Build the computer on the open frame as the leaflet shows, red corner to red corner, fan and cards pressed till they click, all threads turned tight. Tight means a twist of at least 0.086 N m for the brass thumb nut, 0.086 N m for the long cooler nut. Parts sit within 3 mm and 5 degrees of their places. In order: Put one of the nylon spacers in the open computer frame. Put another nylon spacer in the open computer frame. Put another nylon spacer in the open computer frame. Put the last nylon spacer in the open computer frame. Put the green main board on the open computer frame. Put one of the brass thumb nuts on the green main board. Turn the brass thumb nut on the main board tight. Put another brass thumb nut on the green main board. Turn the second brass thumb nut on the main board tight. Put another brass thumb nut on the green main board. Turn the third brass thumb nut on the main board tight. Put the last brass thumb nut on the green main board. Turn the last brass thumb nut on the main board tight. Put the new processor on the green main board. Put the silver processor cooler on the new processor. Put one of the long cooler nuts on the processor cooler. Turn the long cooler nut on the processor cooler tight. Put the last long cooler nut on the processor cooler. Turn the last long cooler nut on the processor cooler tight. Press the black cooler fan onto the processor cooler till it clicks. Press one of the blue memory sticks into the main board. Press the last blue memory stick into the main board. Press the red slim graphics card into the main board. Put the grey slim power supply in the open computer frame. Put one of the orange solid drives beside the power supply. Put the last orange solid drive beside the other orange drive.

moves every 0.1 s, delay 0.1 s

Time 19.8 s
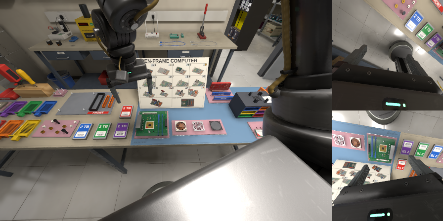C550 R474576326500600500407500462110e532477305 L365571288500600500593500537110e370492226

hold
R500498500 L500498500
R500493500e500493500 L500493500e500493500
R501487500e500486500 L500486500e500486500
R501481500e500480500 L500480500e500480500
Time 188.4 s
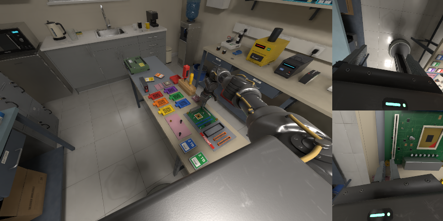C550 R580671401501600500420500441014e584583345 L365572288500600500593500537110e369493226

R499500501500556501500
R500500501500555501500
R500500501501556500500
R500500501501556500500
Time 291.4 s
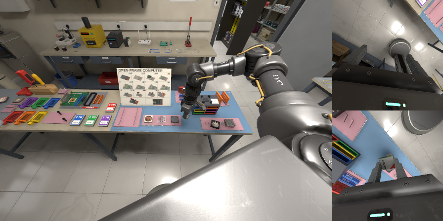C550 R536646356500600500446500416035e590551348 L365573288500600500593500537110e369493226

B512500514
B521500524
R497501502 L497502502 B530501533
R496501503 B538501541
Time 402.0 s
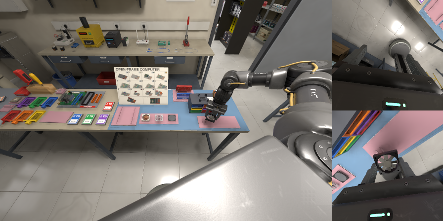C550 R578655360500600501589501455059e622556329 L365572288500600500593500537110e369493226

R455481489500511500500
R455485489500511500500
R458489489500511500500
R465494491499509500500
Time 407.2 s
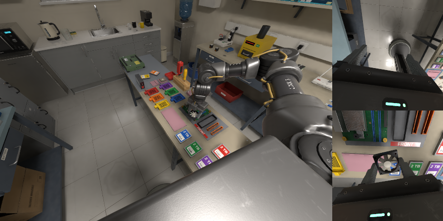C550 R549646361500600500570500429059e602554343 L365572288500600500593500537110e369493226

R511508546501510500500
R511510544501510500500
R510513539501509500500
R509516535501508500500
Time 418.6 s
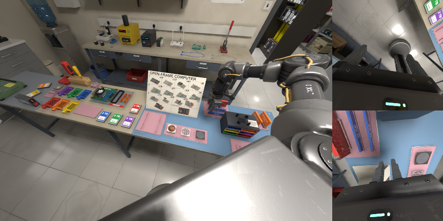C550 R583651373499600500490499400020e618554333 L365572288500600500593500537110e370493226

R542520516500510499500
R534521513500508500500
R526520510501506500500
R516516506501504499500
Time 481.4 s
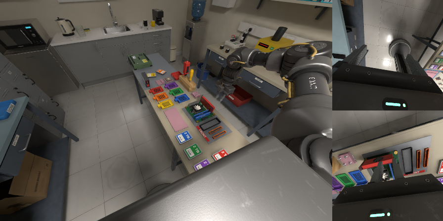C550 R596639387500600500539500408026e616546334 L365571288500600500593500537110e370492226

R501503503 B440496566
B447497558
B455498548
R501501501 B466498536
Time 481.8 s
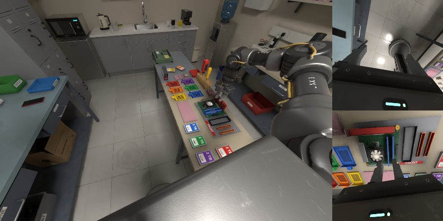C549 R596639388500600500539500408026e615546335 L365570288500600500593500537110e370492226

L499501505 B479499523
hold
R501504505 L500502508 B504499500
B513499501
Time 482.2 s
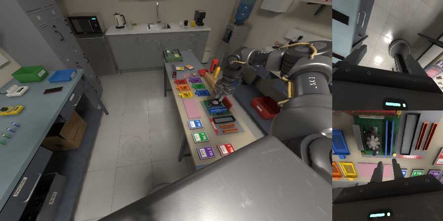C549 R596638388500600501539501408026e616546336 L365570289500600501593499537110e370492228

R501502502 B521499505
B528500508
B535500510
B542500511
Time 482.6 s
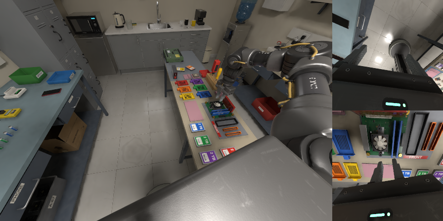C550 R596639387500600500539500408026e615546335 L365570289500600500593500537110e369492226

L499502503 B548500510
B554500512
B559500512
B563501513
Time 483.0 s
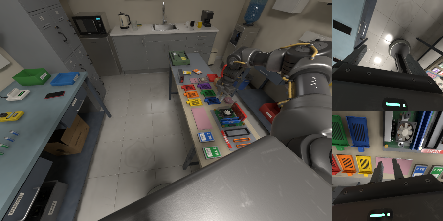C550 R596639387500600500539500408026e616546335 L365570289500600500593500537110e370492226

B566501514
B570501514
B570501512
B571501513
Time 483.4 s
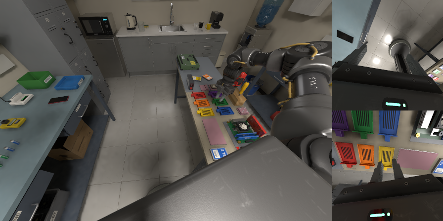C550 R596639388500600500539500408026e616546335 L365570289500600500593500537110e370492227

B572501513
B572501513
B570501513
B568501513
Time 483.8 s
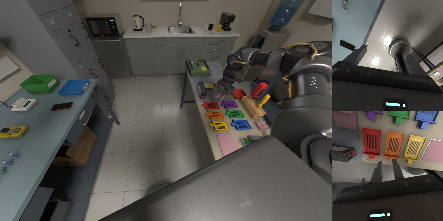C550 R596639387500600500539500408026e615546334 L365570288500600500593500537110e370492226

B563501511
B560501510
B554501509
B551501509
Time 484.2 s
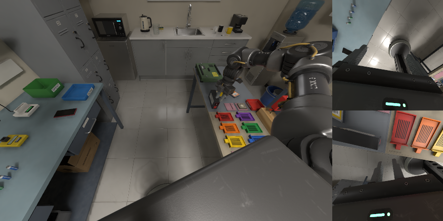C550 R597639387500600500539500408026e616546333 L365571288500600500593500537110e371492225

B543500507
B538500506
B530500505
B522500505
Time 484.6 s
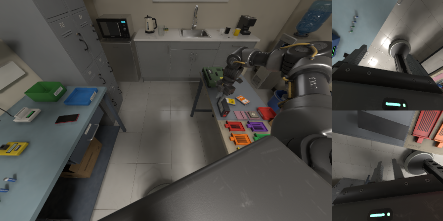C550 R597639387500600500539500408026e616546334 L365571288500600500593500537110e370492226

B515500503
B508500501
hold
hold
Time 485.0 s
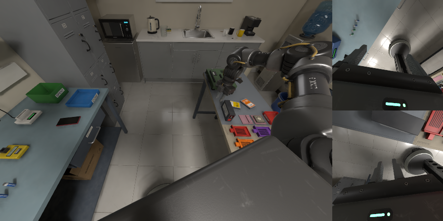C550 R596639387500600500539500408026e616546334 L365571288500600500593500537110e370492226

hold
hold
R499500501
hold
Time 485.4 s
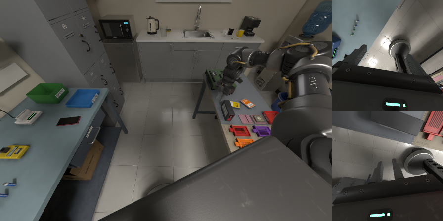C550 R596639387500600500539500408026e616546335 L365570289500600500593500537110e370492226

hold
hold
R504501499500496500500
R508503499500490500530
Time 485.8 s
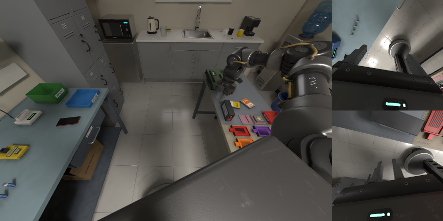C550 R596639387500600500539500408026e616546334 L365571288500600500593500537110e370492226

R515506499500482500500
R523509498500474500500e509507494
R529512497500466500500e513513492
R532514497500462500500e511513493
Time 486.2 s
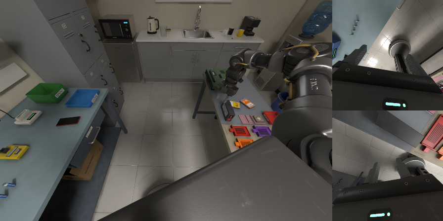C550 R602642387500600500561500421055e618547333 L365571288500600500593500537110e370492226

R533518496500461500500e509512494
R530520497501463500500e507511494
R525520498501470500500e505513496
R520519498500476500500e501514498
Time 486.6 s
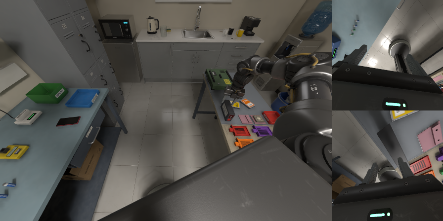C550 R616649385500600500594500465056e621553330 L365570288500600500593500537110e370492226

R513515498500484500500
R507510499500491500500
R503505500500496499500
hold
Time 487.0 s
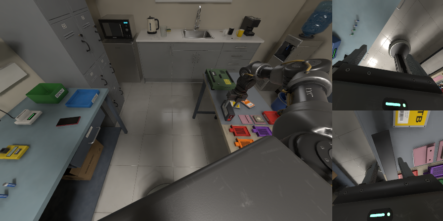C550 R622656385499600500600501490056e622557330 L365571288500600500593500537110e370492226

hold
hold
R500501500
R500504500
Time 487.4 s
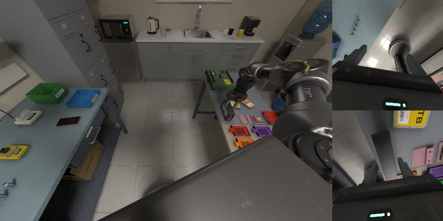C550 R622656385500600500600500492056e621558330 L365571288500600500593500537110e370492226

R500508500
R500511499
R500512499
R500512500
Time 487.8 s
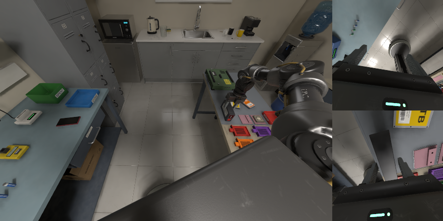C550 R622660385500600500600500491056e621559331 L365571288500600500593500537110e370492226

R500509500
R500505500
R500502500
hold
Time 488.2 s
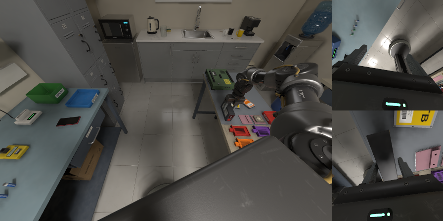C550 R622663385500600500600500491056e619562331 L365571288500600500593500537110e370492226

hold
R500500500501500500460
R500500500501500500460
R500500500500500501460
R500499500500500501460
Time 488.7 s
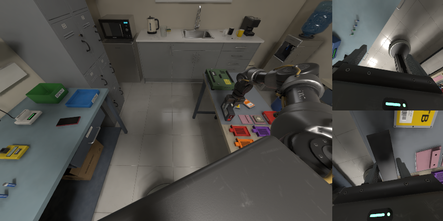C550 R622664385500600501600500491040e620562331 L365571288500600500593500537110e370492226

hold
hold
hold
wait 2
R500479500
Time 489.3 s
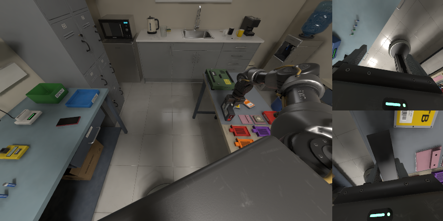C550 R622664385500600501600500492040e620562331 L365571288500600500593500537110e370492226

R500459500499501500500
R499451500500503500500
R498454498500505500500
R497460498500509500500
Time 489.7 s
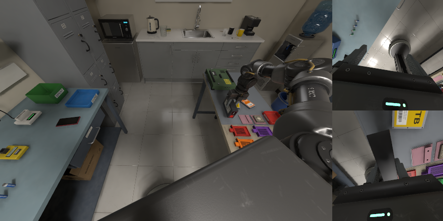C550 R622651384500600500599500489040e623555328 L365570288500600500593500537110e370492225

R496466499500513500500
R496473499500515500500
R497477499500517500500
R497478499500518500500
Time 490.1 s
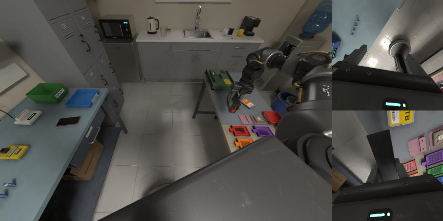C550 R621637384500600500596500472040e625550326 L365571288500600500593500537110e370492226

R496478498501518500500
R495481498501518500500e502490497
R496483498500518500500e500489499
R496488498500516500500e499492500
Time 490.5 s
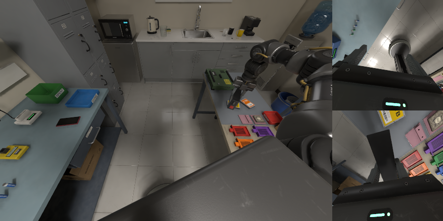C550 R620630384500600501585501447040e626547325 L365571288500600500593500537110e370492226

R497492499500514500500e500495499
R498495499500510500500
R498495499500506500500
hold
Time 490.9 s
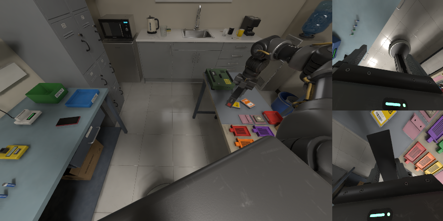C550 R619626383500600500572500431040e626544325 L365570288500600500593500537110e370492226

R499497499
hold
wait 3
R499496498
hold
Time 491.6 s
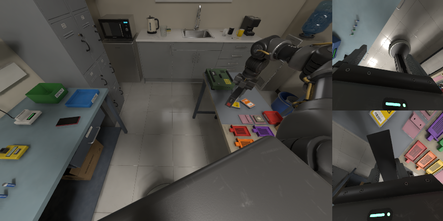C550 R619626383500600500571500429040e626544325 L365570288500600500593500537110e370492226

hold
R499497499
hold
hold
B496500499
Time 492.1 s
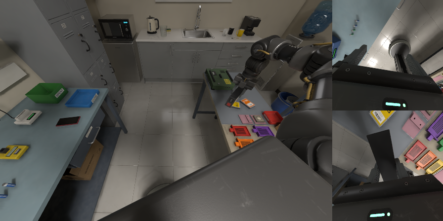C550 R619626383500600500571500429040e626544324 L365570288500600500593500537110e370492226

B490500498
B483500496
B476500495
B468500493
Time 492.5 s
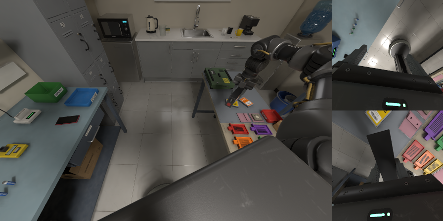C550 R619626383500600500571500429040e626544325 L365570288500600500593500537110e370492226

B462500491
B455501489
B450501489
B446501490
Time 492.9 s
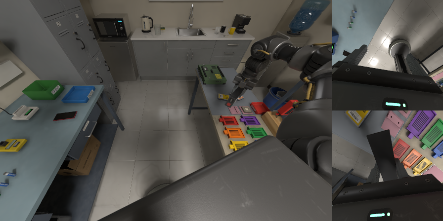C550 R619626383500600500571500429040e625544327 L365570288500600500593500537110e369492227

B440501490
B436501488
B434501487
B431501486
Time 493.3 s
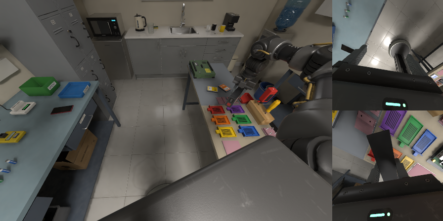C550 R619626383500600500571500429040e625544328 L365570288500600500593500537110e369492228

B429501486
B427501486
B426501485
B427501485
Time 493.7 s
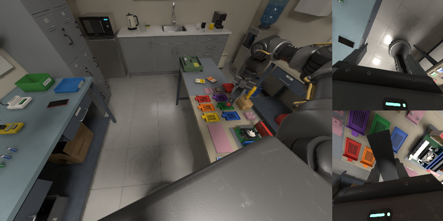C550 R619626383500600500571500429040e624544328 L365570288500600500593500537110e368492228

B429501485
B431501486
B434501487
B437501488
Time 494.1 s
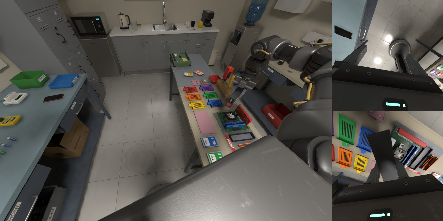C550 R619626383500600500571501429040e624544329 L365570289500600500593500537110e368492229

B439501488
B445501489
B449501490
B455500491
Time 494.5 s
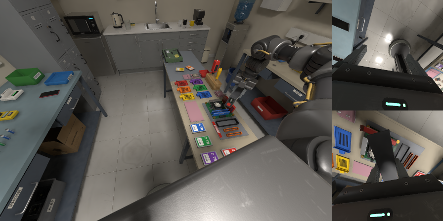C550 R619626383500600500571501429040e625544328 L365570289500600500593500537110e369492228

B461500493
B468500493
B474500494
B482500496
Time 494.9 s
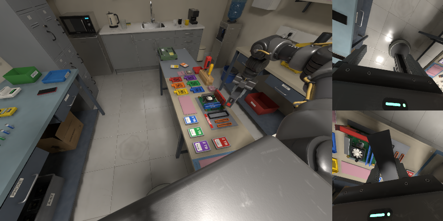C550 R619626383500600500571501429040e626544327 L365570289500600500593500537110e369492227

B489500497
hold
hold
R498498501
